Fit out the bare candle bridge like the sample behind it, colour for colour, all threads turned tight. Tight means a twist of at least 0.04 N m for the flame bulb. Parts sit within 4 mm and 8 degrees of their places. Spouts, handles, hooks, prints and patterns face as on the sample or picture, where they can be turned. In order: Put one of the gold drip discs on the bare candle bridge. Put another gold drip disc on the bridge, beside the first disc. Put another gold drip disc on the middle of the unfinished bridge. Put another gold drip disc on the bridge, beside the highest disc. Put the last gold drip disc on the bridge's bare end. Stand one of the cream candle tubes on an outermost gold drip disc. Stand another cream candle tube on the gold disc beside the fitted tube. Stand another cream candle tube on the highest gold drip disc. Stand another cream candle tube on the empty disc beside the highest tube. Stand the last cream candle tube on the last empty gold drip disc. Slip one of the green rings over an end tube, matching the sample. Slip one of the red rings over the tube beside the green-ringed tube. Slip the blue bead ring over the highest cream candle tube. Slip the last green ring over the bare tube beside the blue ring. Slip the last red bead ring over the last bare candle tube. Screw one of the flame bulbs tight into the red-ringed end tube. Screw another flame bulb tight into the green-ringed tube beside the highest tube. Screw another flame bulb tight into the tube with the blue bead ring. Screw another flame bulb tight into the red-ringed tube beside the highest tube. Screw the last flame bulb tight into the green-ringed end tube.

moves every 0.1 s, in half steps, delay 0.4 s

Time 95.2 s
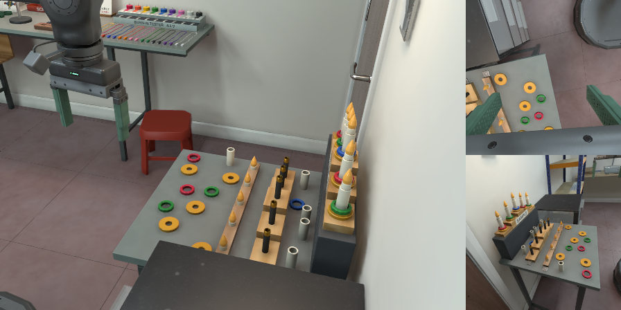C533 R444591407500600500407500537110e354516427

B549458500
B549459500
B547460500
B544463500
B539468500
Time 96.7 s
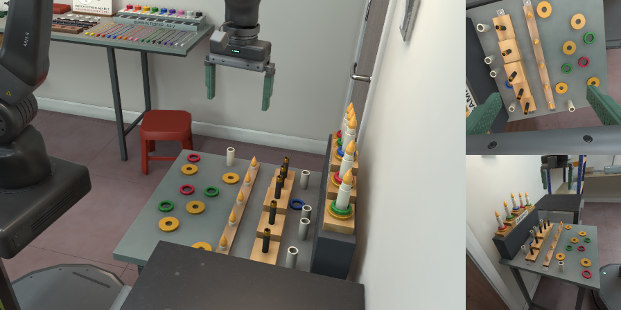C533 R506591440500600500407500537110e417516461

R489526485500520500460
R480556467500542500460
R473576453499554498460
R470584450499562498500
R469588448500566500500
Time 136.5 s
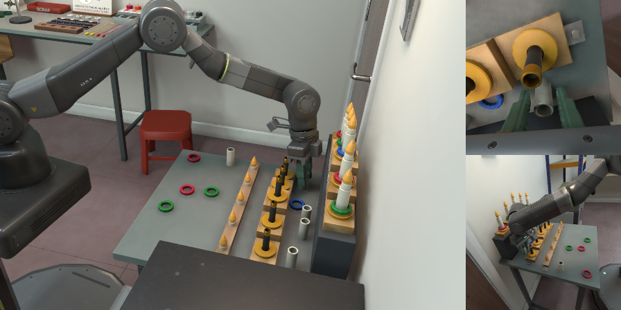C533 R555662469515598492548500588033e463562478

R498498501500500500485
hold
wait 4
R497484499
R497456499500500500497
R494430501
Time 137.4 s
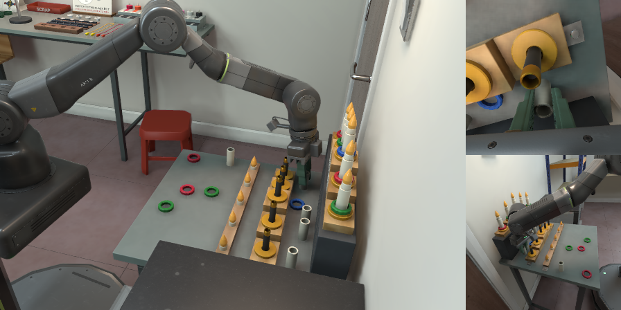C533 R555662470515599492548500588021e463563478

R488414503
R474414510
R454426520
R445452524
R449484522
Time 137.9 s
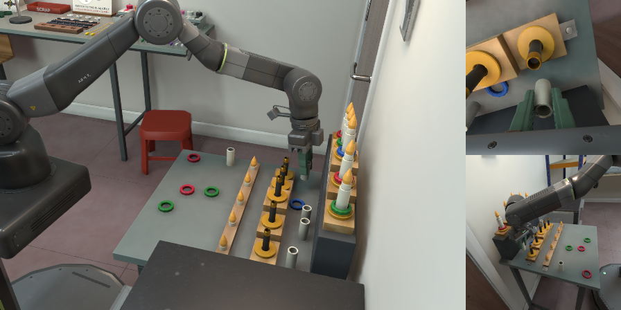C533 R554652470515599492548500588021e461558478

R463504515
hold
hold
hold
hold
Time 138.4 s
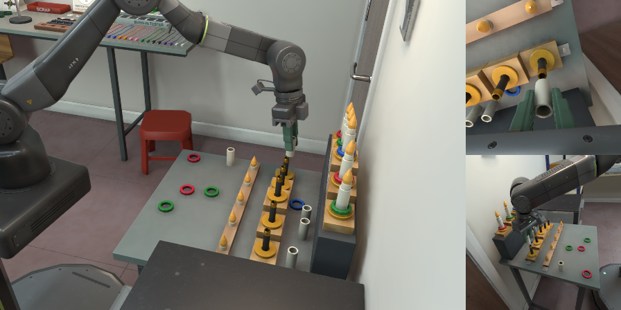C533 R543639475515598492548500588021e450544479

R496506502
R496516502
R498520501
R497522499
R497538499
R499554498
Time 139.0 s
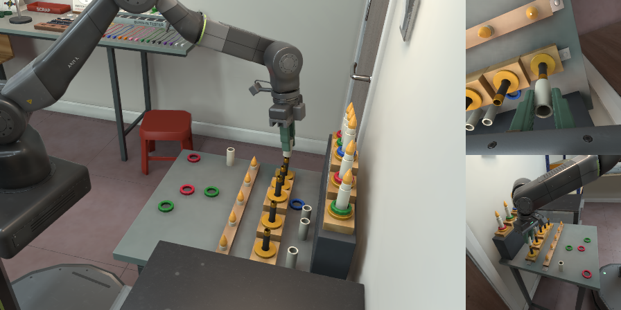C533 R542640476515599492548500588021e449543480

R497552499
R497538499
R498518501
hold
hold
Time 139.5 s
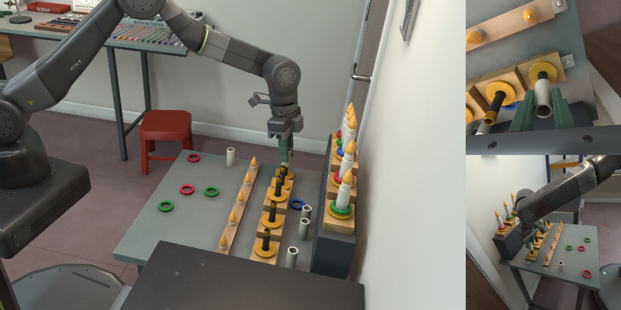C533 R542650476515599492548500588021e452547480

R497500499500500500513
hold
hold
hold
R497490499
R497460499499500498500
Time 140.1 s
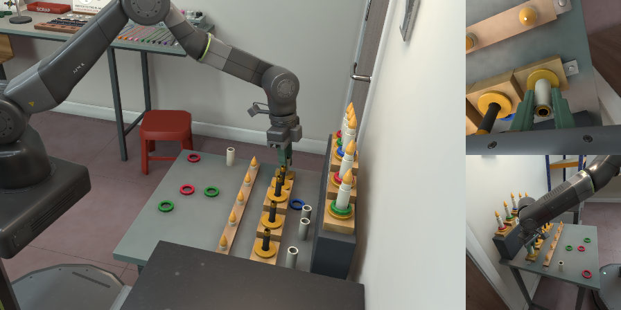C533 R542655476515599492548500588021e454549481

R500428496
R503408479497500495500
R507410455497500493500
R510436424496500491500
R516470399496500491500
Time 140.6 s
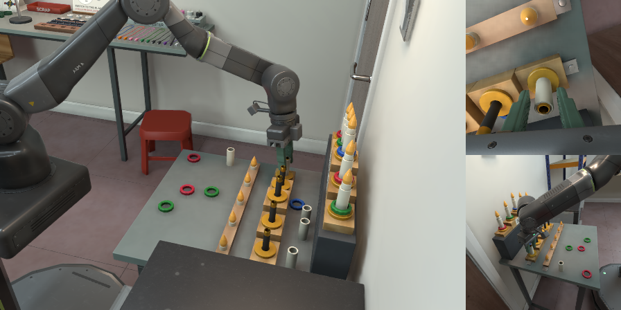C533 R542652476515598491548500588034e453547480

R518502389497500493500
R519522391494500492500
R516542399494500492500
R515556411496500491500
R510562438496502491500
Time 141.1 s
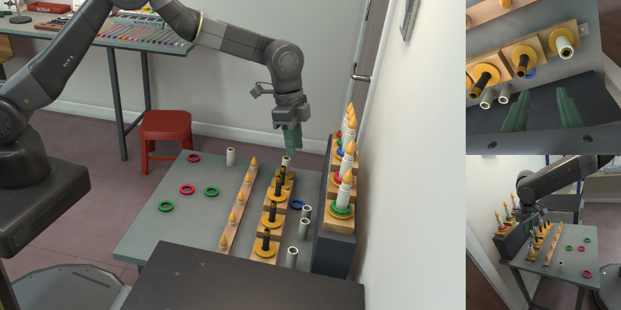C533 R545634460522597488548500588034e448540473

R503562465495502494500
R500538487
hold
R498498501
hold
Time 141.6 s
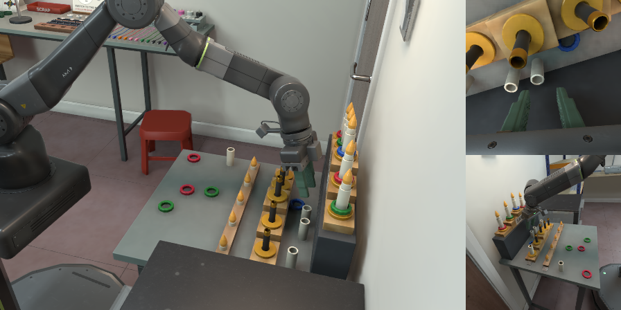C533 R550648434529594484549500587034e455548461

hold
hold
R498526501
R498550501
R498550501
R498532501
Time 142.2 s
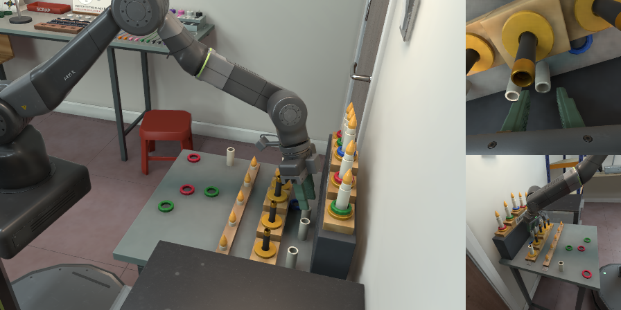C533 R550652433530594483549500587034e455548461

R497516499
R497504499
hold
R498498501
R498498501500500500485
